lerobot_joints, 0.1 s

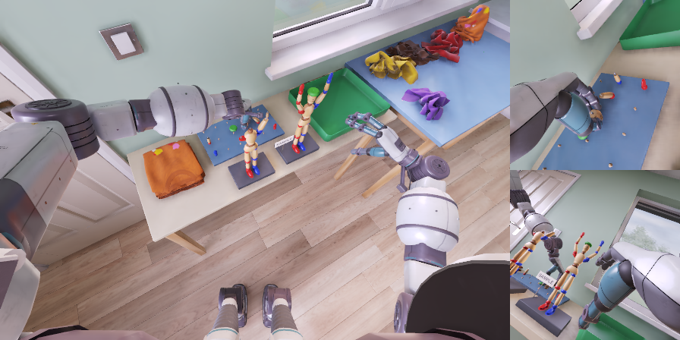R joints 9 21 21 88 116 -70 -89, 591 -353 895, 56 66 -50, 33 38 87, 119, tips 21 -14 152, 30 130 154, 6 130 154. L joints 74 29 -94 83 29 -52 72, 761 50 768, 0 0 -100, -99 10 0, 18, tips 21 -39 153, 34 -77 155, 9 -78 154. Torso joints 547. Base. Camera 122 0 1507, 47 0 -88, 1 -100 0
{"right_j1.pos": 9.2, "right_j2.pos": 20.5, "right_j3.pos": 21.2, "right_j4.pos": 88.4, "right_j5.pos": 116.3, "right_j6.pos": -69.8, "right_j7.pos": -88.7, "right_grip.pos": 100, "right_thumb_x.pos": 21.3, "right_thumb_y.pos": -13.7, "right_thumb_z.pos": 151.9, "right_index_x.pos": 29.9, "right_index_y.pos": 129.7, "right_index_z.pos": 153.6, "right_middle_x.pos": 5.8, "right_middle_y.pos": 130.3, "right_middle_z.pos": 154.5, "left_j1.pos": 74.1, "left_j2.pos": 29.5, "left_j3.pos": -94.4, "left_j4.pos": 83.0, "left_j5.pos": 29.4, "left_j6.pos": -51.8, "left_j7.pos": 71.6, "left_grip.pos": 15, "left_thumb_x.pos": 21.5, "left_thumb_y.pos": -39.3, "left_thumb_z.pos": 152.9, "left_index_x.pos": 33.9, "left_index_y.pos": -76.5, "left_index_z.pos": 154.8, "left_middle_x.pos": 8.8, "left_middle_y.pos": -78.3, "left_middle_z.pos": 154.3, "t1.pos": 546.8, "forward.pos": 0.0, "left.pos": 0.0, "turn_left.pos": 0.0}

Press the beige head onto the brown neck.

{"right_j1.pos": 9.2, "right_j2.pos": 20.5, "right_j3.pos": 21.2, "right_j4.pos": 88.4, "right_j5.pos": 116.3, "right_j6.pos": -69.8, "right_j7.pos": -88.7, "right_grip.pos": 100, "right_thumb_x.pos": 21.2, "right_thumb_y.pos": -13.5, "right_thumb_z.pos": 151.9, "right_index_x.pos": 30.0, "right_index_y.pos": 129.5, "right_index_z.pos": 153.6, "right_middle_x.pos": 5.7, "right_middle_y.pos": 130.2, "right_middle_z.pos": 154.5, "left_j1.pos": 74.4, "left_j2.pos": 29.7, "left_j3.pos": -94.2, "left_j4.pos": 83.6, "left_j5.pos": 29.7, "left_j6.pos": -52.2, "left_j7.pos": 71.5, "left_grip.pos": 3, "left_thumb_x.pos": 22.5, "left_thumb_y.pos": -52.8, "left_thumb_z.pos": 149.5, "left_index_x.pos": 32.7, "left_index_y.pos": -69.1, "left_index_z.pos": 152.8, "left_middle_x.pos": 8.5, "left_middle_y.pos": -72.4, "left_middle_z.pos": 152.3, "t1.pos": 546.8, "forward.pos": 0.0, "left.pos": -0.1, "turn_left.pos": 0.0}
